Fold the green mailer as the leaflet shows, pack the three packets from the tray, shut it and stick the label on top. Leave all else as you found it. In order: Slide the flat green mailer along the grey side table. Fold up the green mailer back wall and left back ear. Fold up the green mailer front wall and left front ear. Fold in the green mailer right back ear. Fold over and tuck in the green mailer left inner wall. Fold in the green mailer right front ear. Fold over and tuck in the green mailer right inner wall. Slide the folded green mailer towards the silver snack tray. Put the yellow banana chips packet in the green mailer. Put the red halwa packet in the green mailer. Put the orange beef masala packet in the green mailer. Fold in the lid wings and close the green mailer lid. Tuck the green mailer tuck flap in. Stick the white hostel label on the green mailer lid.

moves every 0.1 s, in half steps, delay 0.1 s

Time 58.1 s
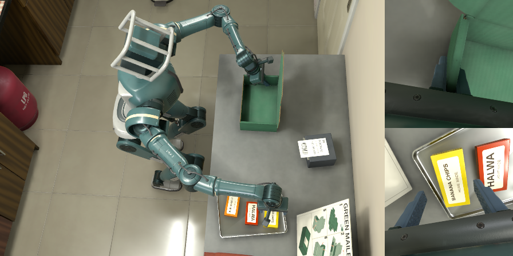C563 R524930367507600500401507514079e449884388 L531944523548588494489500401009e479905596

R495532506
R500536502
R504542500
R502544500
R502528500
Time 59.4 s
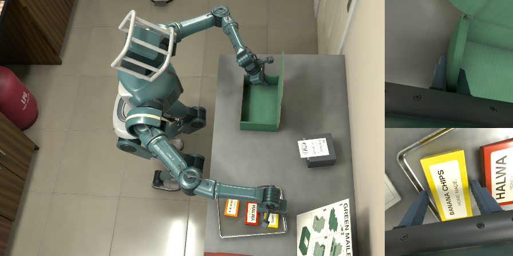C563 R524941368507600499401507514070e447888386 L531944523548588494488500401009e480905596

hold
hold
R500500500500500500497
hold
R500500500500500500497
hold
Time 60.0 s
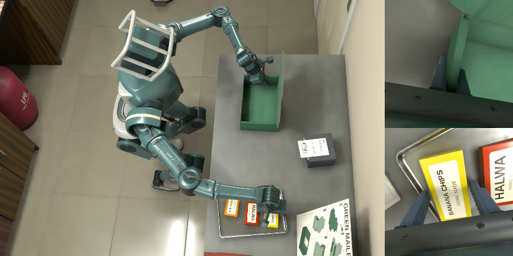C563 R524941368507600499401507514067e447888385 L531944523548588494488500401009e480905596

R500500500500500500497
hold
R500500500500500500497
hold
R500500500500500500497
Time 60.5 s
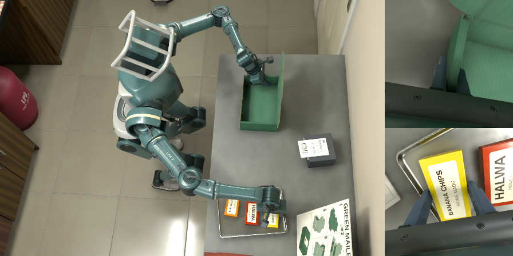C563 R524941368507600499401507514060e447888385 L531944523548588494488500401009e480905596

hold
R500500500500500500497
hold
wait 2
R499460506 L500494500500500500527
R498422518500496500500 L498484500
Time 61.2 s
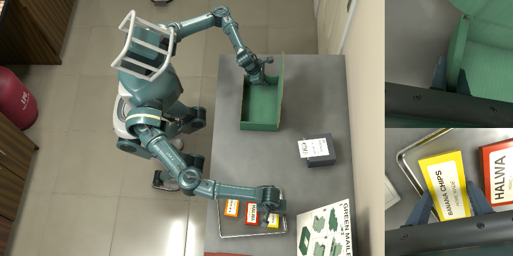C563 R524941368506600499401507514056e447888385 L531944523548588494488500401010e480905596

R492420549500476500500 L488462503
R486448577500454502500 L478440506
R484468592498442502500 L475428508
R482476598498438504500 L473426510498498502500
R483482602498438504500 L476430520491490511500
